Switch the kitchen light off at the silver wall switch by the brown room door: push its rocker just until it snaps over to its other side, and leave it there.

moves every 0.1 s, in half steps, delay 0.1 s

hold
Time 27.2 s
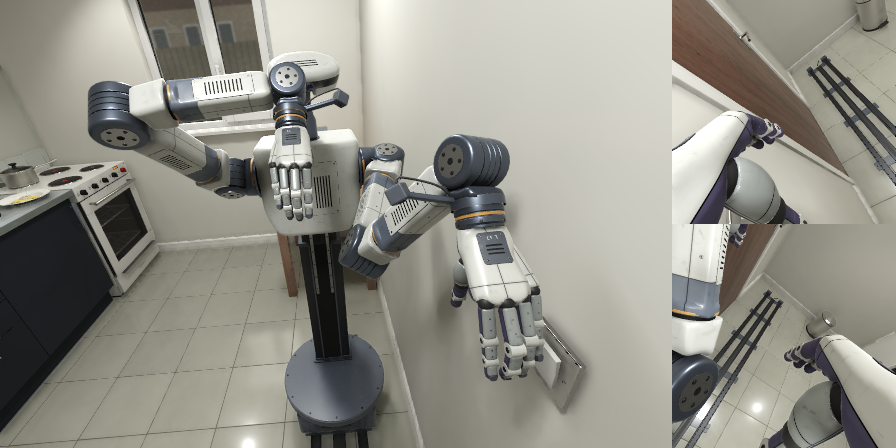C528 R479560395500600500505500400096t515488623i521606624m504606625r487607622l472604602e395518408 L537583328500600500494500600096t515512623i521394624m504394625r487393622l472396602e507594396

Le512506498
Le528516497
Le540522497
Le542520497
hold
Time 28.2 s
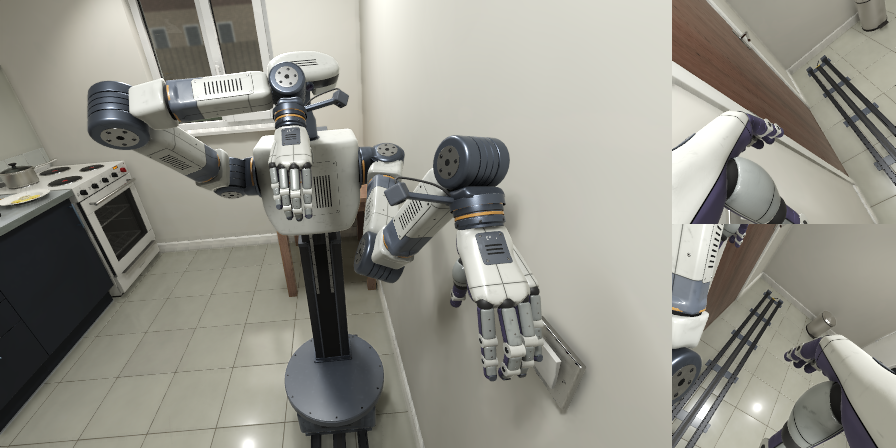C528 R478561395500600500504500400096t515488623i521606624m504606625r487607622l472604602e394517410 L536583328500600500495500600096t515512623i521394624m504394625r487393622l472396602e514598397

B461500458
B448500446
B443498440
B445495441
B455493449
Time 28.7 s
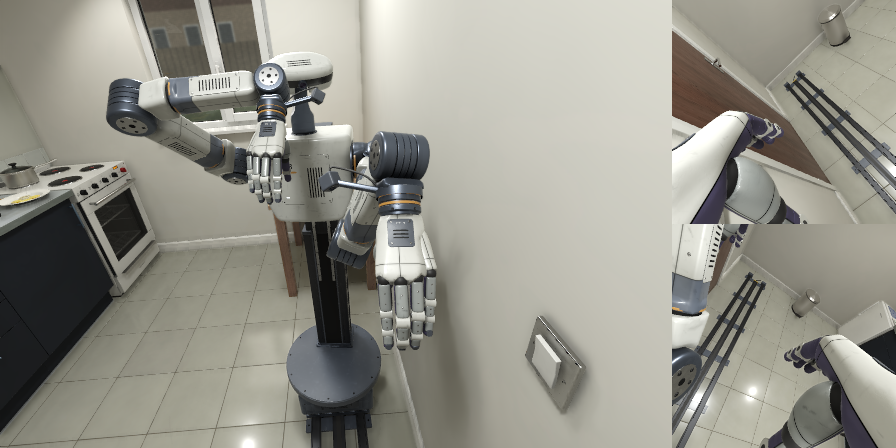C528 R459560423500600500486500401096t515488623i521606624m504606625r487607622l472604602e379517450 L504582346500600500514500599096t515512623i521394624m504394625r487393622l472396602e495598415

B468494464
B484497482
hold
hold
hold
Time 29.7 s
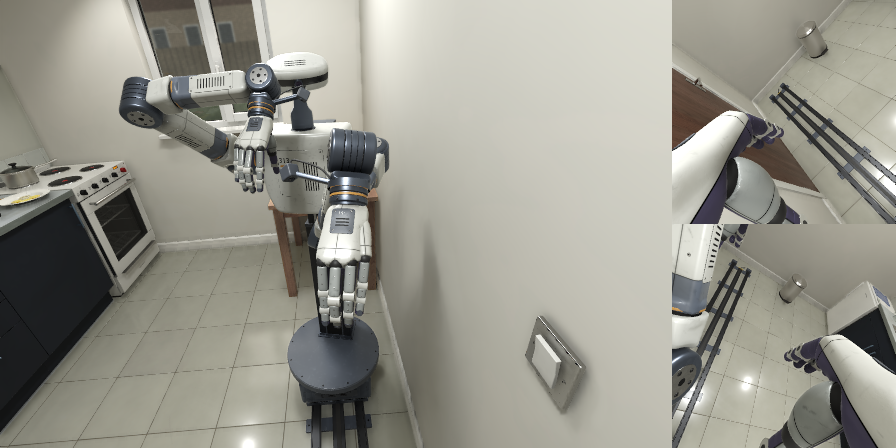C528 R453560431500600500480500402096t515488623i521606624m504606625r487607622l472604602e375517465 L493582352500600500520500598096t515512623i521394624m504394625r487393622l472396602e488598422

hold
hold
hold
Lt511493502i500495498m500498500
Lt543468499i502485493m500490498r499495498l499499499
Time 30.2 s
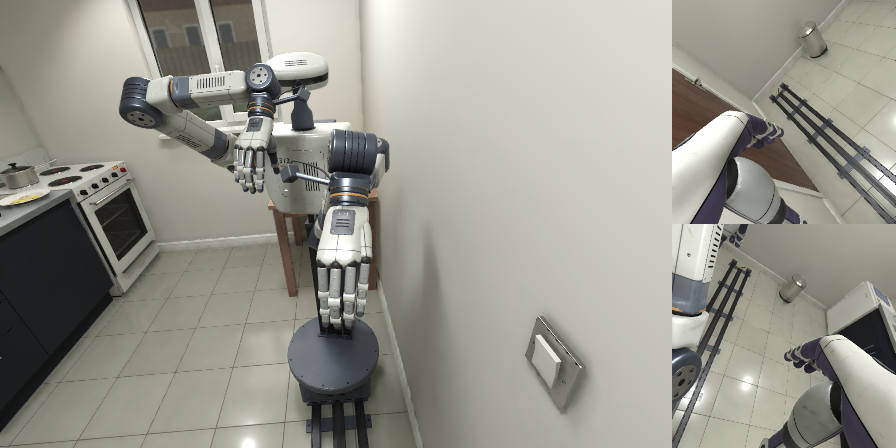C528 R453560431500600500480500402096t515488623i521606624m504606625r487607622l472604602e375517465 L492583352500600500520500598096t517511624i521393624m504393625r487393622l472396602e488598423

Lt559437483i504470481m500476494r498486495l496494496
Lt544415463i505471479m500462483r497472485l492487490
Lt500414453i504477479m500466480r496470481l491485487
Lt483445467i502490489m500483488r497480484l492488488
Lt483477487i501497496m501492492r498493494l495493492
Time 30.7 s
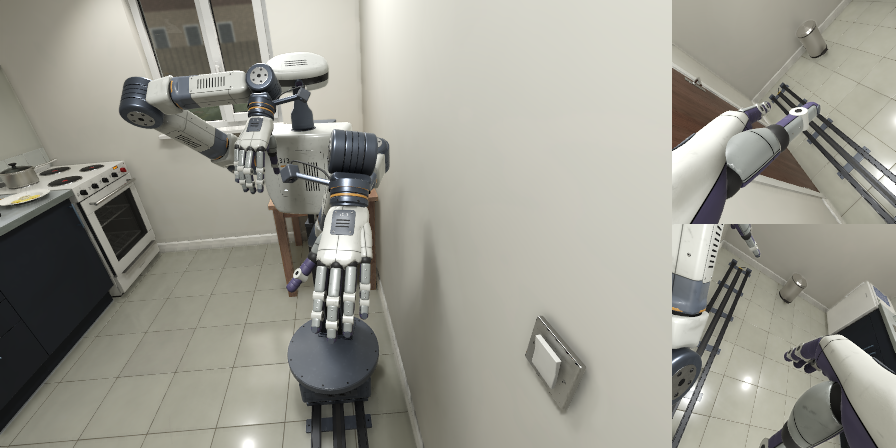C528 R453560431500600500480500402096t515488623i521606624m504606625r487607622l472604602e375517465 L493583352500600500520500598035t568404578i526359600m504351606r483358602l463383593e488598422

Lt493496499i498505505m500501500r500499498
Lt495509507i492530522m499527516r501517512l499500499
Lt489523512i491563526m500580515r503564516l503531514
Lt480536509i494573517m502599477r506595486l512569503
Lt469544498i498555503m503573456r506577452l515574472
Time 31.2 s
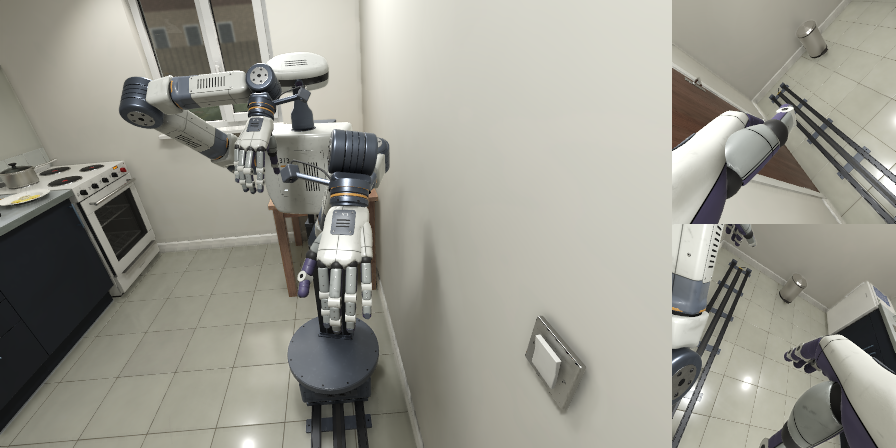C528 R453560431500600500480500402096t515488623i521606624m504606625r487607622l472604602e375517465 L493583351500600500520500598000t549421588i517421629m504429618r486425618l467416605e488598422

Lt473534493m502528461r504535452l510546457
Lt483520493i500510498l506512468
Lt492508497i500504499m500501494r500501493l503500488
Lt497502498m500500495r500500495l501500496
L516502493498496494500t498502499i500504499l501500498e518506495
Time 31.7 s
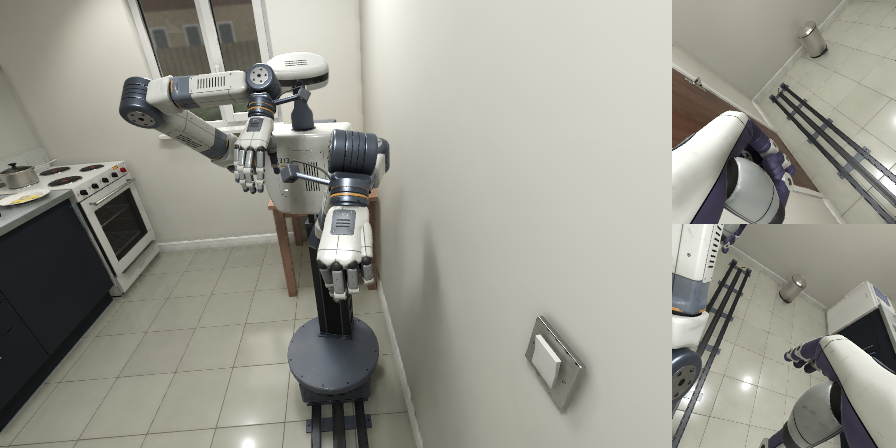C528 R453560431500600500480500402096t515488623i521606624m504606625r487607622l472604602e375517465 L493583351500600500520500598000t522455581i517449625m506457576r490461568l477461561e488598423

L535504481496494486500e542514487
L559508470493488476500e573520478
L575510462491484468500e593522477
L581512459489482464500e589520483
L575514460489484464500
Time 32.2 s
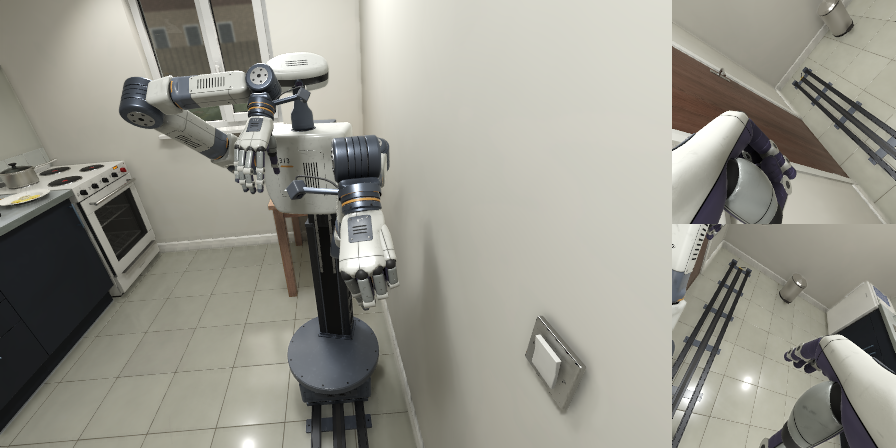C528 R453560431500600500480500402096t515488623i521606624m504606625r487607622l472604602e375517465 L507584344522598495510503599000t521456580i517452625m506457575r490460566l478461560e505602418

L569512462489484462500
L565510466489482462500
L561510468489482462500
L557510468489482462500
L551510470489482462500
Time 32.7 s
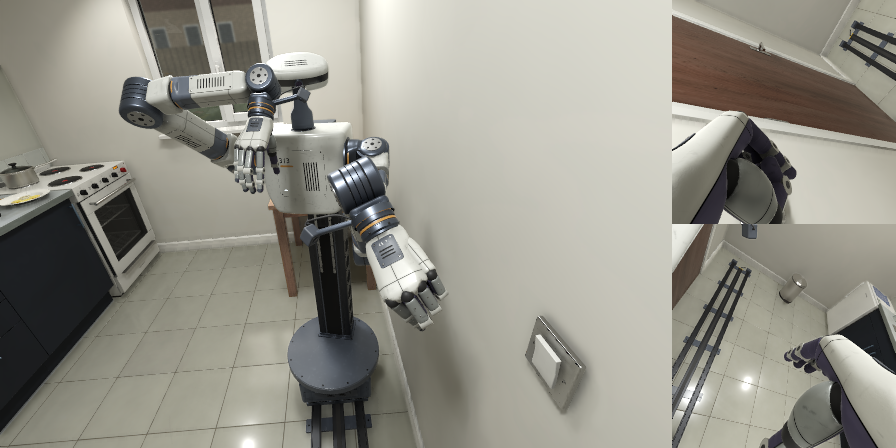C528 R453560431500600500480500402096t515488623i521606624m504606625r487607622l472604602e375517465 L525586335552585493497510599000t521456580i517452625m506457575r490460566l478461560e514605418

L547510473489482462500
L543510477489484462500
L537510479489484464500e540506501
L533508481489482464500e540500499
L531508483489482462500
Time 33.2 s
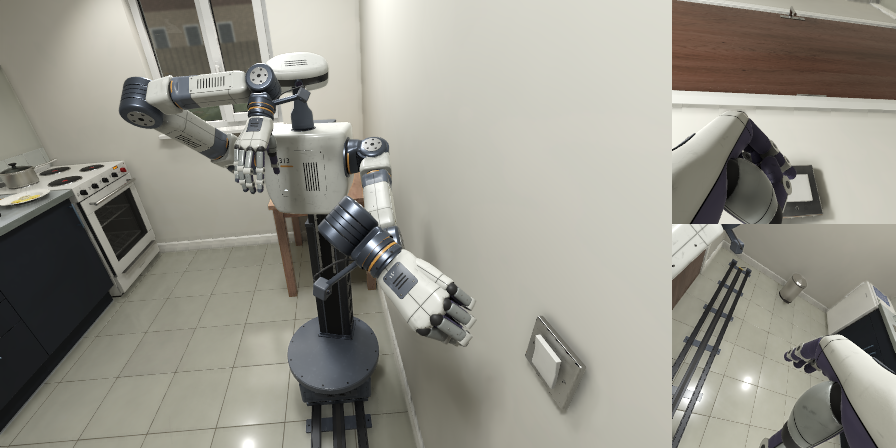C528 R453561431500600500480500402096t515488623i521606624m504606625r487607622l472604602e375517465 L536588330577563496487522597000t521456580i517452625m506457575r490460566l478461560e523606418

L524508485489482462500
L518508487489482462500
L512508490489484464500
L510508492489484464500
L506506494491486468500
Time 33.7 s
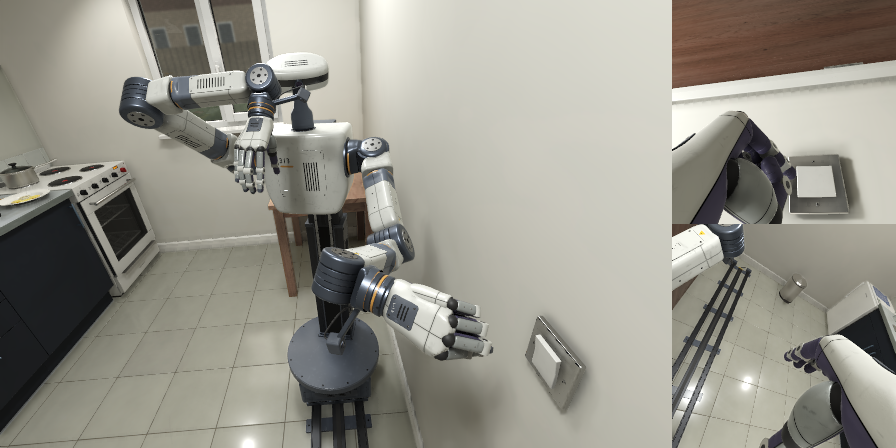C528 R453560431500600500480500402096t515488623i521606624m504606625r487607622l472604602e375518465 L541589327593536504482535592000t521456580i517452625m506457575r490460566l478461560e524606418

L504504496493488474500
L500502498496494486500
hold
hold
hold
L526506499
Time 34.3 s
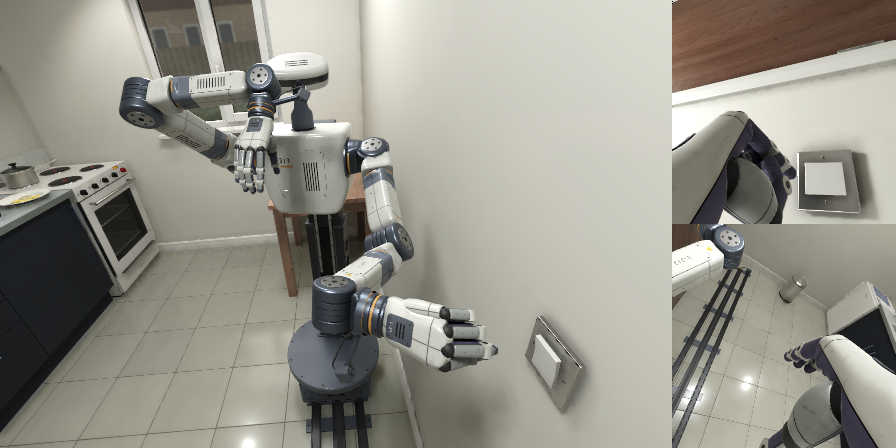C528 R453560431500600500480500402096t515488623i521606624m504606625r487607622l472604602e375518465 L541589327597524508482541590000t521456580i517452625m506457575r490460566l478461560e523605418

L552510498
L572512498
L570510500
L554506502
L534502501
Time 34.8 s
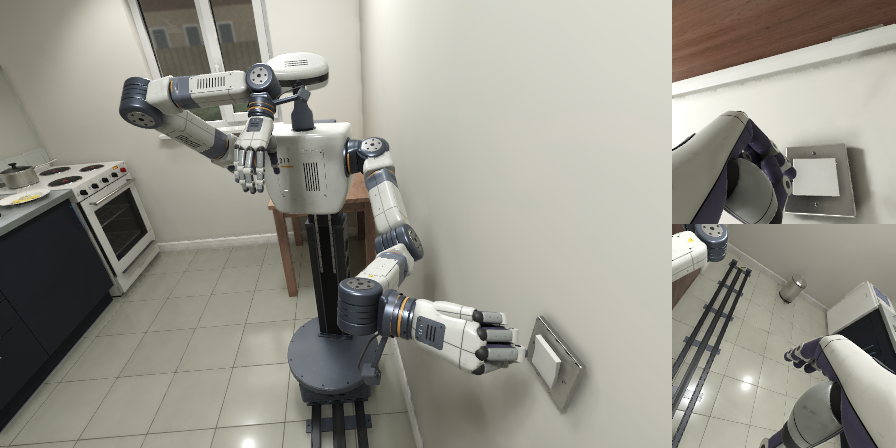C528 R453560431500600500480500402096t515488623i521606624m504606625r487607622l472604602e375518465 L554591326597525508482540590000t521456580i517452625m506457575r490460566l478461560e532608419

L522498501
L518500501
L518500501
L516502501
hold
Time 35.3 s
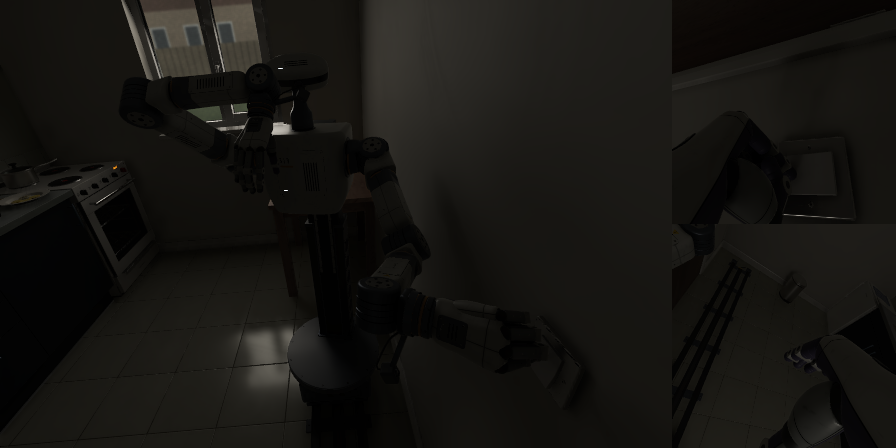C528 R452561431500600500479500402096t515488623i521606624m504606625r487607622l472604602e375518465 L558591326597524508483541590000t521456580i517454624m506457575r490460566l478461560e534609420

Li500497501
hold
hold
L490504502
L466504503i499498501
L436502508i499498501
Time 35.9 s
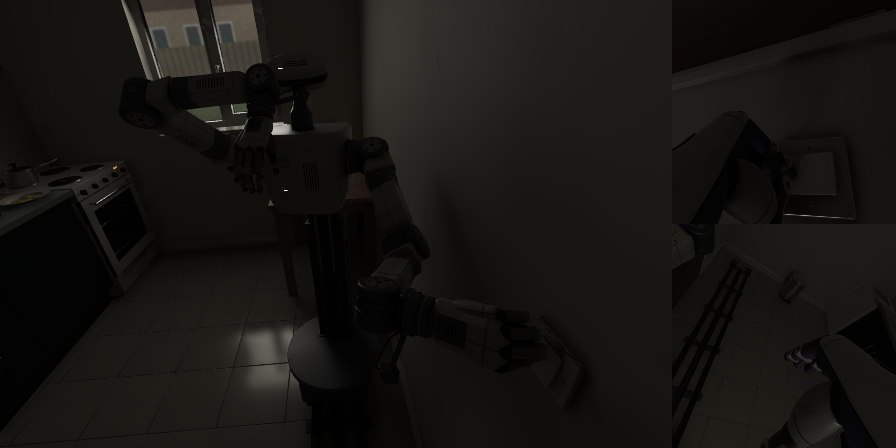C528 R453561431500600500480500402096t515488623i521606624m504606625r487607622l472604602e375518465 L557591326597525508482540590000t521456580i517452625m506457575r490460566l478461560e532609420

L417500517i499500500
L423498522i500501500
L445500520
L476500513
hold
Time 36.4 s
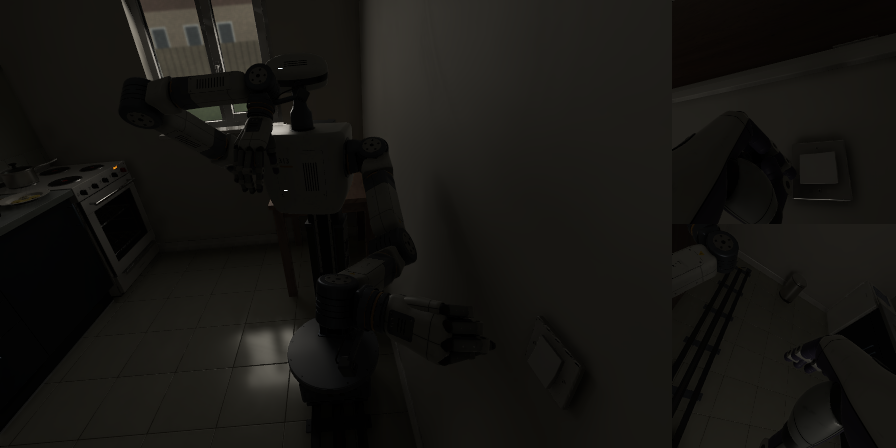C528 R452560431500600500480500402096t515488623i521606624m504606625r487607622l472604602e375518465 L541591331597524508482541590000t521456580i517452624m506457575r490460566l478461560e525610420

hold
hold
hold
hold
L500500500i500499500
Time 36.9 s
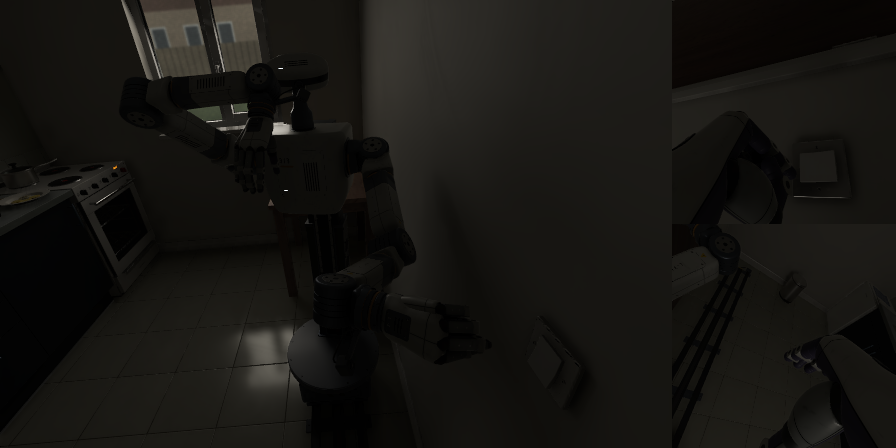C528 R453560431500600500480500402096t515488623i521606624m504606625r487607622l472604602e375518465 L541591331597524508482540590000t521456580i517452624m506457575r490460566l478461560e525610420

Lt500500508i499491503m500500504r500500501
Lt498507527i499473505m499497520r500502513l500502505
Lt496530542i500455502m498477542r498490539l500500526
Lt495553533i504456498m498445544r497454553l497475546
Lt496548516i503474497m499448528r496436540l493439538
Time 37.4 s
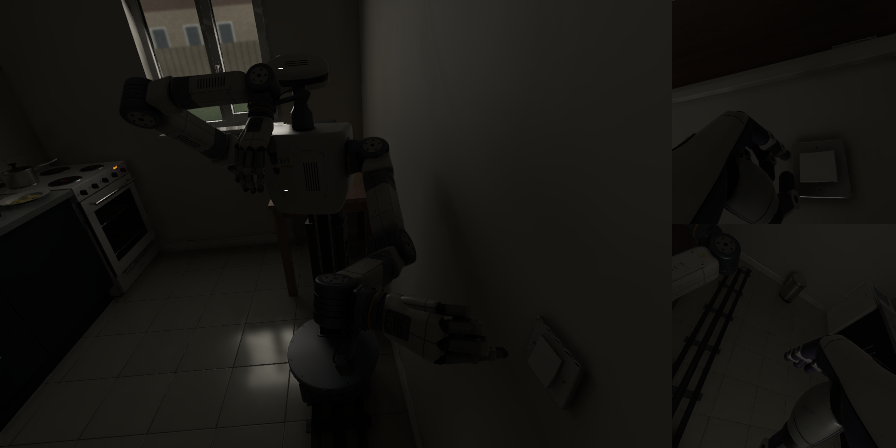C528 R453560431500600500480500402096t515488623i521606624m504606625r487607622l472604602e375518465 L541591331597524508482540590046t517483622i517409628m504434618r488450607l477460589e525610420

Lt499527501i504485496m500465508r499446515l494438515
Lt500510498m500483500l498464497
Lt500503499r501490498l501489495
Ll500493496
Ll499494497
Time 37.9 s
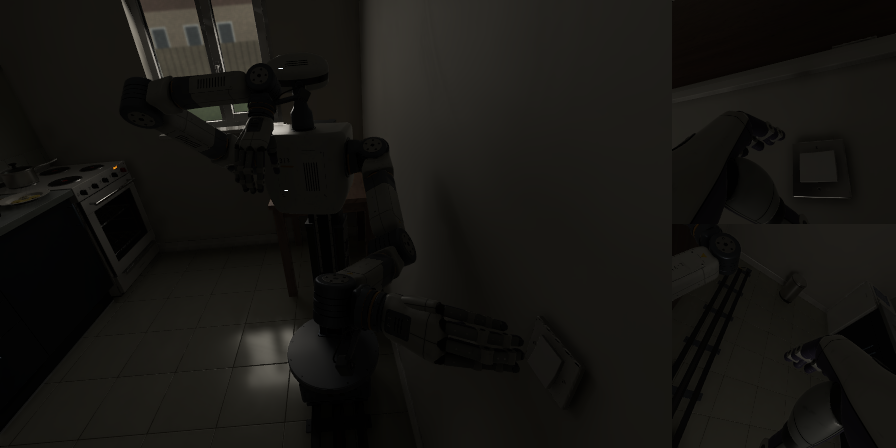C528 R453560431500600500480500402096t515488623i521606624m504606625r487607622l472604602e375518465 L541591331597524508482540590096t515512623i521399626m504394625r487394622l473401605e525610420

Ll499495497
hold
hold
hold
hold
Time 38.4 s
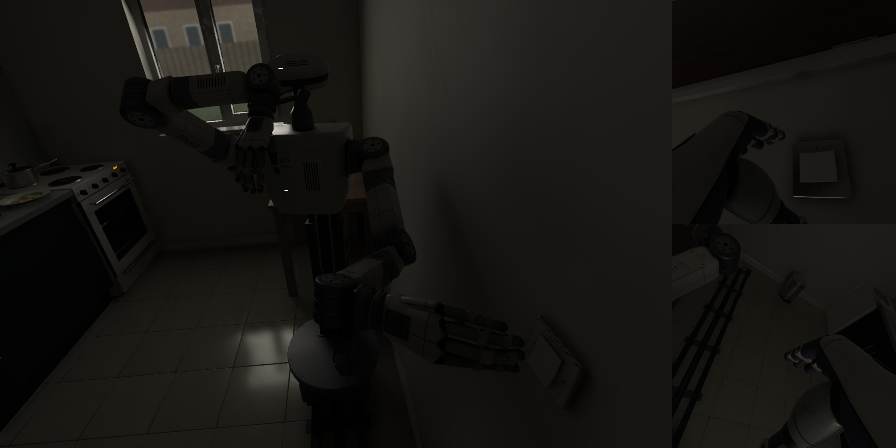C528 R453560431500600500480500402096t515488623i521606624m504606625r487607622l472604602e375518465 L541591331597524508482540590096t515512623i521399626m504394625r487393622l473399604e525610420

hold
hold
hold
hold
hold
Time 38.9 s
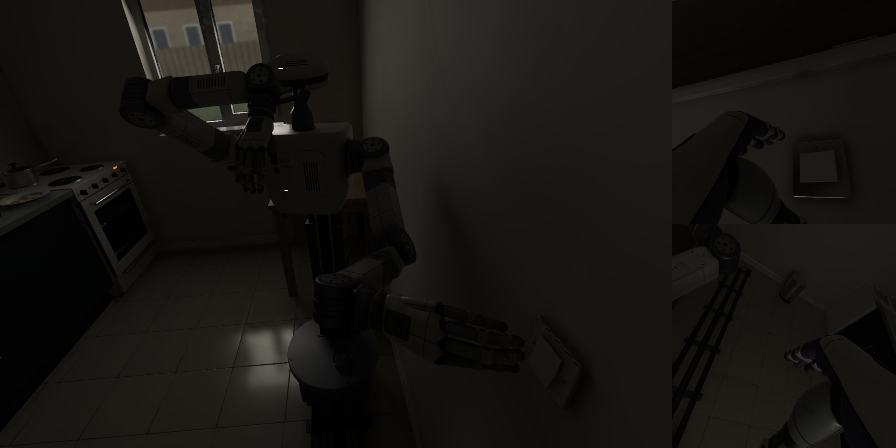C528 R453560431500600500480500402096t515488623i521606624m504606625r487607622l472604602e375518465 L541591331597524508482540590096t515512623i521399626m504394625r487393622l473399604e525610420

done
